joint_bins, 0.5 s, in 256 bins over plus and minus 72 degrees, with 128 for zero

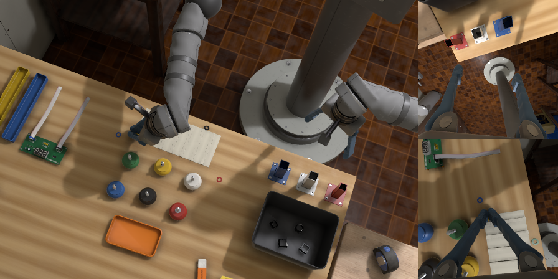R joints 72 15 -72 43 77 -113 -39, 724 -308 18, 11 -49 -87, -98 -22 0, 1. L joints 83 41 -77 113 131 -123 100, 472 158 150, 0 0 -100, -24 -97 0, 124. Camera 1110 132 1492, -31 -16 -94, -55 83 4

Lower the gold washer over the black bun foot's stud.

128 127 129 129 129 125 131 1 128 128 128 128 128 128 128 255
